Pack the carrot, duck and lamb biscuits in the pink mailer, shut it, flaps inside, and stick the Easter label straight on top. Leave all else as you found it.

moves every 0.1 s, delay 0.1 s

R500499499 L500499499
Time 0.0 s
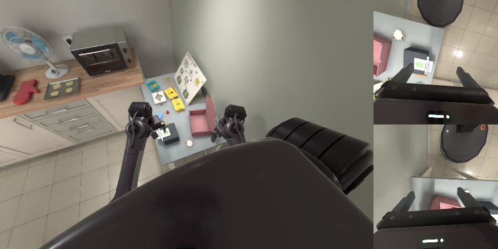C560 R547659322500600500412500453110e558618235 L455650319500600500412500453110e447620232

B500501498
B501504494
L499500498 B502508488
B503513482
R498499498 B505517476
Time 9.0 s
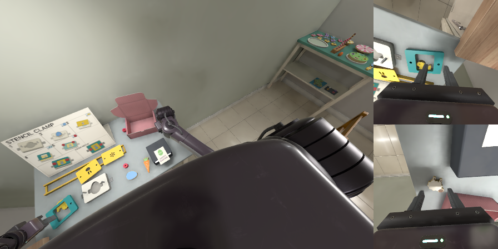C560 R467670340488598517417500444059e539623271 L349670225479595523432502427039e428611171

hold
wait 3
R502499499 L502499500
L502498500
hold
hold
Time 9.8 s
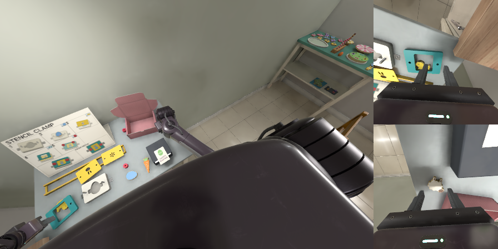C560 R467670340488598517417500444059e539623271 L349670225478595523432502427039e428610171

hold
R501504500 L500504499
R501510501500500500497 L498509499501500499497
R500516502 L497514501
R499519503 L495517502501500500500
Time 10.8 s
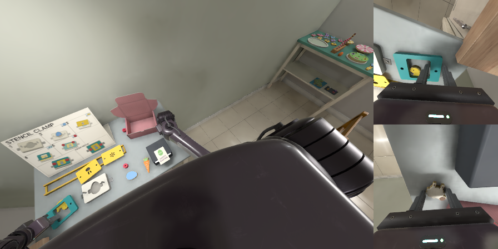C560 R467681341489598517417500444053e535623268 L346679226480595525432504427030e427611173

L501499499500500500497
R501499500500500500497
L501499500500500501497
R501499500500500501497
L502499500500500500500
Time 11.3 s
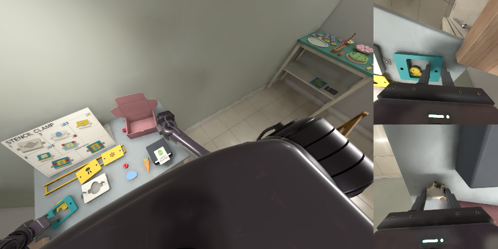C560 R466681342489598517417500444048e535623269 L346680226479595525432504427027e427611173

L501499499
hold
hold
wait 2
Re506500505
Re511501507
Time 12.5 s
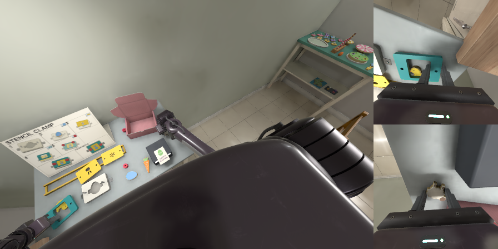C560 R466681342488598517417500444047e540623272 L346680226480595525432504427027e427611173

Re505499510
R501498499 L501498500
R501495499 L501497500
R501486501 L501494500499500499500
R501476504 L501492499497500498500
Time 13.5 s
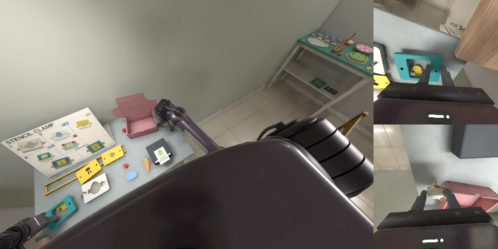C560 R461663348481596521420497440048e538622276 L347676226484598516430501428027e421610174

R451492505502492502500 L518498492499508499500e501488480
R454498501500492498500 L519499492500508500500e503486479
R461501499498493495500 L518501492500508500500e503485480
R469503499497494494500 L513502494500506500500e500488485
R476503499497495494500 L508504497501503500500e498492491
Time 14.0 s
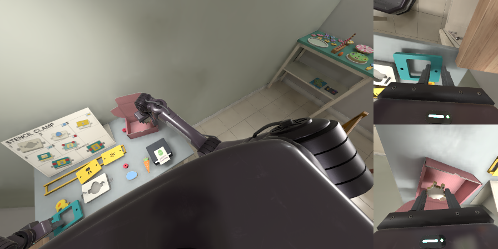C560 R437660351477595520429498430047e522615287 L356676222488598515421499439027e423604164

R483502499497496495500 L505505499e498496496
R489500499498497497500 L503503499
R495500499499498498500 L502501499500500500500
R499499499
hold
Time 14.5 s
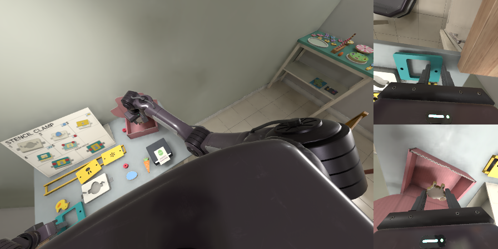C560 R428661351485598514434500425047e512608293 L358678221488598516419500441027e423601161

hold
R501499500
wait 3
R502504499
R502510499 L501501499
R502518500 L501503499
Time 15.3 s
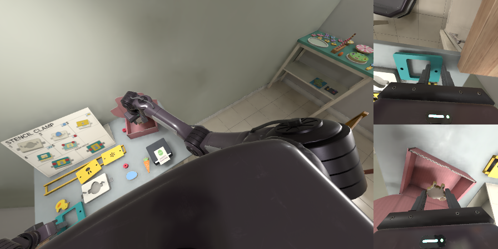C560 R427662351485598514434500425047e511607293 L358678221488598516419500441027e423601161

R502524500 L501504500499500500500
R502527500 L501503500
R501527500e496493507 L501502499
R501522499 L502501499
R502516499500500500510 L502500500500500500511
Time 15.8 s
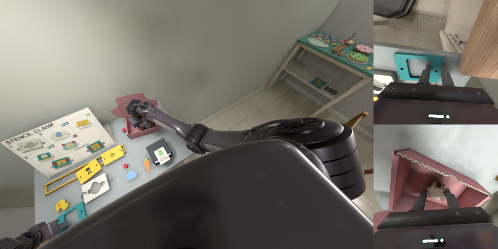C560 R427677351485598514434500425047e511606295 L358681221488598515419499441027e423602162

R502509499
R501503500 L501500499
hold
R501499499
hold
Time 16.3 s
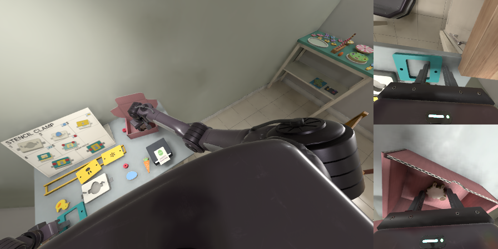C560 R427680351485598514434500425057e510605296 L358681221488598515419499441038e423602162

hold
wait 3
R502496500 L501496500
R502491499 L501492500
R502483499500500501500 L502487501501500501500
R503476499 L503483504503501501532
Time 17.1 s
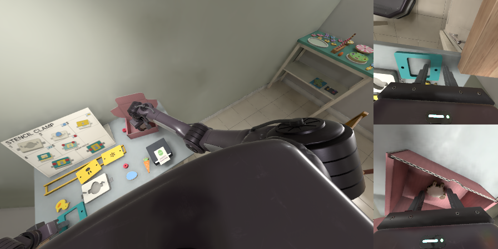C560 R428678351485598514434500425057e510605296 L358679221488598515419499441038e423601162

R506472497501499504500 L505481509505502501500
R510472495502498507500 L504482513505502502500
R509482496e514509498 L504489509503501501500
Re506498511
R500499501e501492516 L500499501501500500500
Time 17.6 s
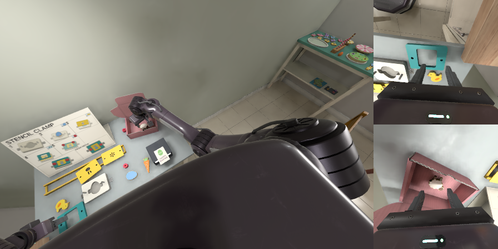C560 R430666350478596515436497424057e517611292 L359671225487597521418501443057e424601161

Re501490517
Re502490517
Re501489518
Re501486522 L502499499
Re500485521
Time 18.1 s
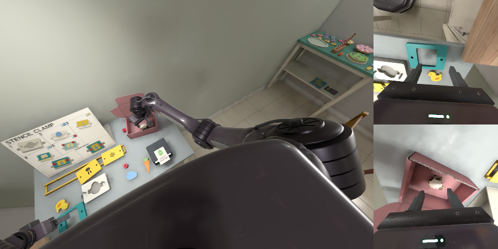C560 R430666350478596516436498424057e519607300 L359671225487597522418502443070e424601161

Re500485519
Re499483519
Re500478524
Re499479521
Re498477522
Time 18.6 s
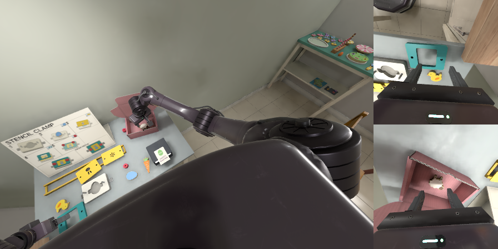C560 R430666350478596515435498424057e519600309 L359671225487597522418502443070e424601160

Re498468529
Re497460535
Re496454539
Re496453539
Re496453539
R502499499e496453539
Re488417557
R513499504500501499467e494424549 L501498501
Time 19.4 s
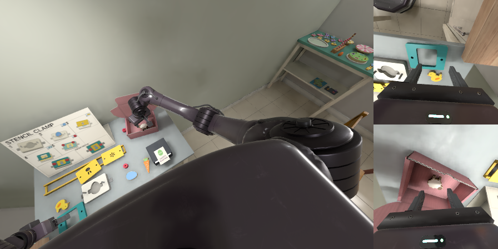C560 R427665348476596516437497423057e518597313 L359671225487597522418502443070e424601161

R529494505500500502500e522448540 L501496508502501501500
R538482504502497507500e550471533 L502492515503502502500
R535471499504492511500e561487522 L501490518503503502500e490499504
R532462501507487512500 L496491518502504501500e478493504
R531459508508482509500 L488495516500505500500e470490508
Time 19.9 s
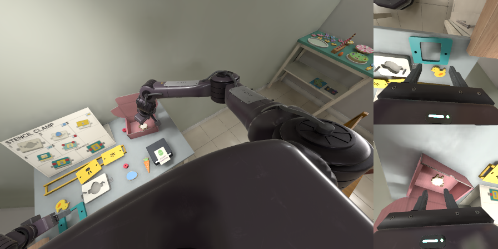C560 R437658348464592519442494418033e535576331 L359669231486596526416502446070e423601161

R529461516507478504500 L483500513497505499500e467492514
R525467524505475500500 L482503511495505499500e466491516
R521476530504473497500 L485503510495505499500e467487514
R516483533503472494500 L490502506496504499500e474487511
R513489533501472492500 L495501502497502499500
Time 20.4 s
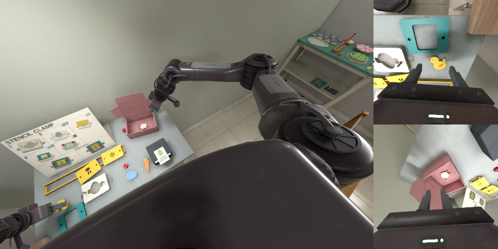C560 R451639359452587510482501402024e556564335 L351669238489597522411501454070e406596167

R510493529500475492500 L499500500498501500500
R507497525500478492500
R504499519500482494500
R503499512500488496500
R503500507500494498500
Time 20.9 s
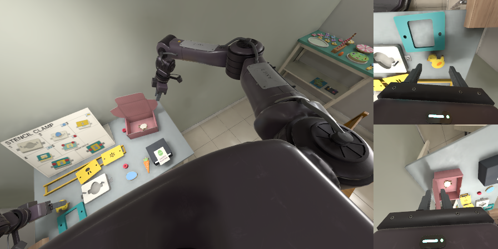C560 R456636374465593491526501404024e540555336 L349670239490598519410500456070e403594168

R502500503500498499500
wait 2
R502499499500500500500
hold
L501499500
hold
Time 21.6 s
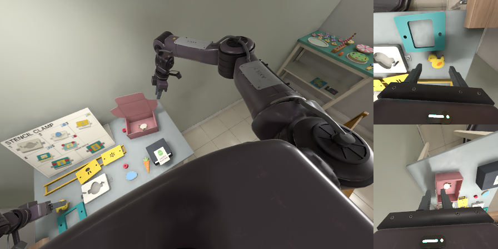C560 R456636376467594489532500405024e534554336 L349670239490598519410500456070e403594169

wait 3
R502500498
hold
hold
R502499499
hold
L501500499
R500503499 L501504500
R498508498 L500509501500500500497
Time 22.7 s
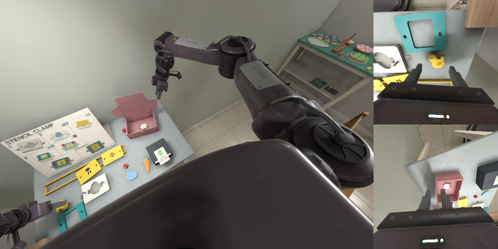C560 R456637376467594489532500405024e535554336 L349670239490598519410500456070e403594169

R495515497500499500500 L499515502
R494519497501499500497 L499519503500499500500
R494519497 L499518503
R496516498 L500513502
R499510497 L501507501501500500497
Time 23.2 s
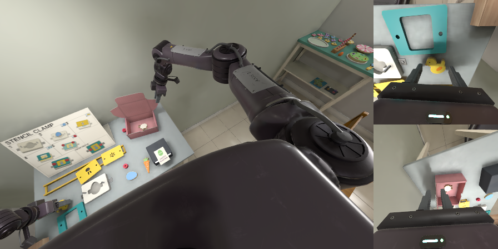C560 R453645375468594489533500406024e530558335 L348679240491598518411500455067e403596172

R500504498500500500497 L501503500
L501500500500500500497
R501500498500500500497
R502500499 L501499500500500500497
R502499499500500500497
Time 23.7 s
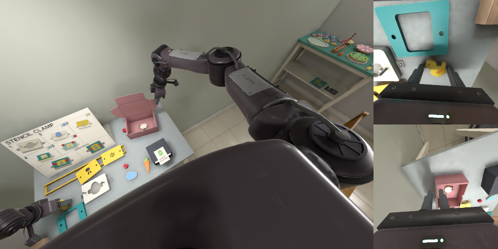C560 R452648374468594489533500406015e528560334 L348681241491598519411500455061e403597173

L501499499500500500497
R502499499500500500497
hold
R502499499500500501497
hold
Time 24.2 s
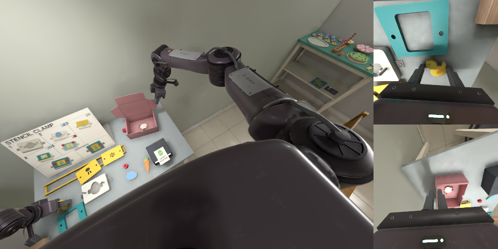C560 R452648375468594489533500406009e528560334 L348681241491598519411501455058e403597173

R502499499500500500497
hold
L502496500
R502500499500500500507 L502493500
L502485502
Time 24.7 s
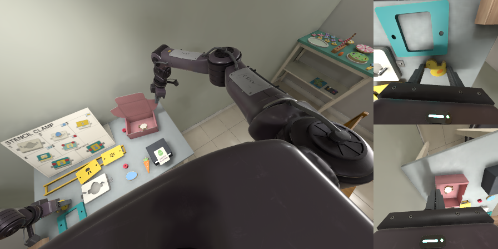C560 R452648375468594489533500406002e528560334 L348681241491598519411501455057e403597172

R502499498 L504477505500501501500
R502499497 L509471515500502501500
R503499496 L514468526500503500500e482489510
R504500494 L519470537499505500500e472480515
R504500491 L524475543499505500500e469478522
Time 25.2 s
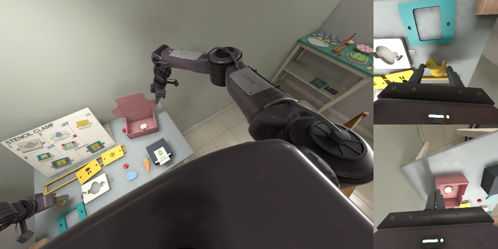C560 R452648374468594489533500406002e529560334 L351668248491598519410500457058e399594173

R505500489 L528480545499505500500e472483528
R506499488500500500507 L530482544498505500500e476490535
R506499488 L530483541497505501500e482496540
R506499488 L529484539497505501500e486499543
R505499488 L528486537497505501500e488497544
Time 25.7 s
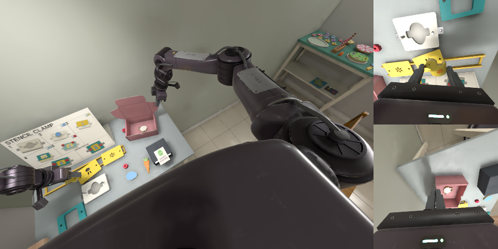C560 R454648369467594489532500405002e536561335 L365658271492598516406497466057e385586188

R504499489 L528487534497504500500e486487544
R504499492 L527488531496504500500e484477544
R504499494 L526489529496504501500e487474546
R503499496 L527488529495504502500e491471550
R502499497 L531487531494505501500e497469557
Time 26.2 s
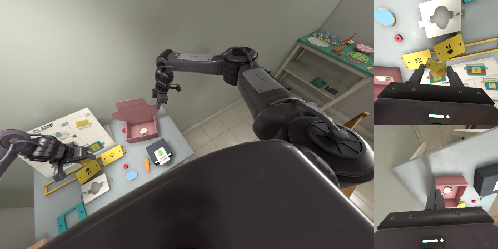C560 R455648364468594489532500405002e541561336 L380651290491599510404494474058e378577211

L534487534494506501500e504468562
L538488536494506502500e513469566
L540489536494505502500e522472566
L541492536495505501500e529474562
L542495536497505500500e533478554
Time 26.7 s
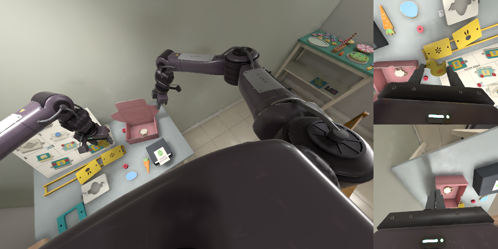C560 R456648363468594489533500405002e541561335 L398646309489599499402489484058e381560242

L542500536499505499500e536481546
L543506535502504498500e536490539
L541513534507503497500
L537519531510503496500
L529524525512502495500
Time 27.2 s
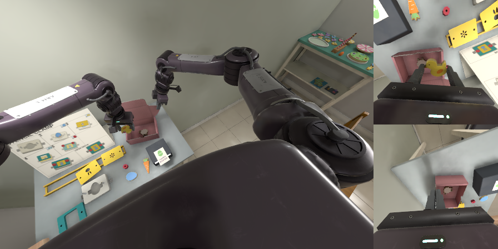C560 R455648363468594489533500405002e540561335 L421648329491600501401491492058e398554265

L522524518513501495500
L512520510510501496500
L506514505507500498500
L502508501504500499500
L501503499502500499500
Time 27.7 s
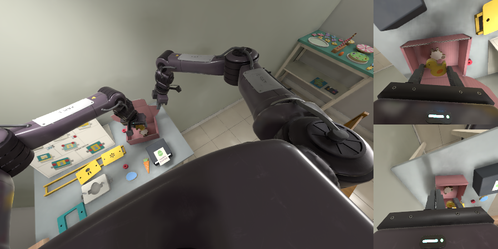C560 R456648363468594489533500405002e541561335 L431660338498598519400499494057e400562265

hold
L500499498501500500500
hold
hold
hold
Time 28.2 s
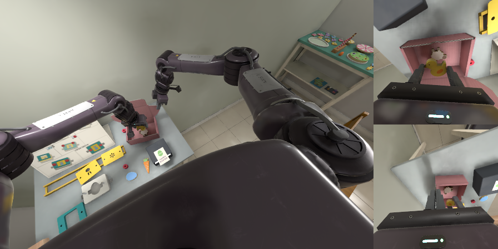C560 R455648363468594489533500405002e540561335 L432661338499598521400500494057e399563264

hold
hold
R499499498 L499499498
hold
hold
R500499498
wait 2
L500502498
L500507498500501500500
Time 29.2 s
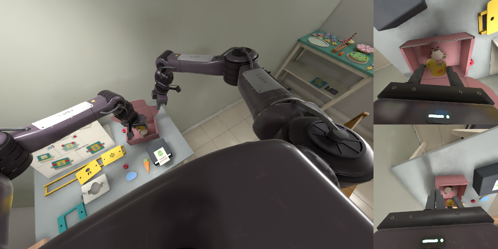C560 R455648363468594489533500405002e540561335 L431661338499598521400500494057e399563264

L499515499
L499522500500502500500e509510505
L499526500e511511506
L499525499500502500500
L499520499
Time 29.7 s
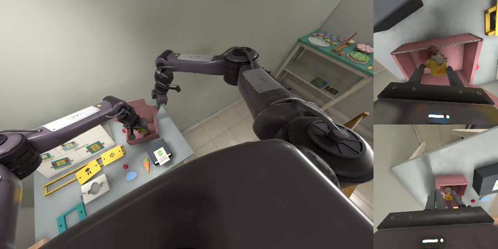C560 R455648363468594489533500405002e540561335 L431670339499598521400500496057e402567265

L500514499501501500510
L500508499
L500503498500500500500
L500500498
hold
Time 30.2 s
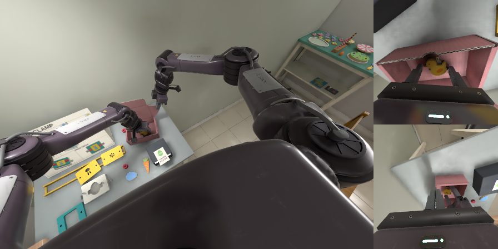C560 R455648363468594489533500405002e540561335 L431677339500598521400500498067e404571265

hold
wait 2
L500496499
L500491498
L500482497
L501475495500500500478
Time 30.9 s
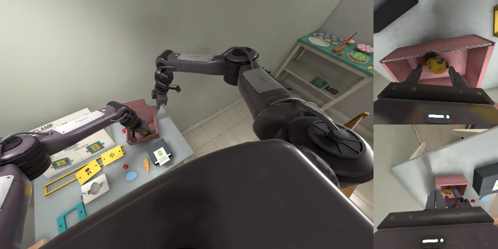C560 R455648363468594489533500405002e540561335 L430675339500598521400500498067e403570265

L502469486500501498500
L503469474501502497500e475482483
L503473461501503496500
L504481451501504495500
L505488445501504496500
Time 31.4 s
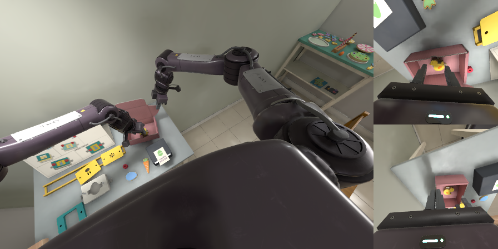C560 R455648363468594489533500405002e540561335 L432660326505597522400505501045e391561256

L506493444500504497500e476495464
L510500444e483498470
L514506447500501500500e489503476
L515515453499500503500
L514520463499499505500
